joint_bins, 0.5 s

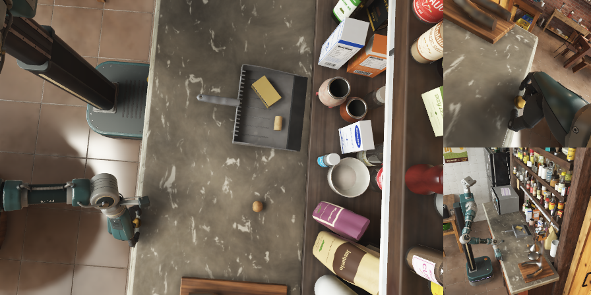R joints -42 53 11 105 8 -65 120, 282 -531 -1, 23 1 -97, -1 -100 -1, 30, tips 15 15 107, 16 77 107, 7 43 74, -10 41 66, -21 39 60. Torso joints 896. Camera 513 -368 1048, 0 9 -100, 100 8 1

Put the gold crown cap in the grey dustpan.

120 124 131 130 124 132 128 73 129 129 128 128 127 128 128 128 128 128 128 128 128 128 128 128
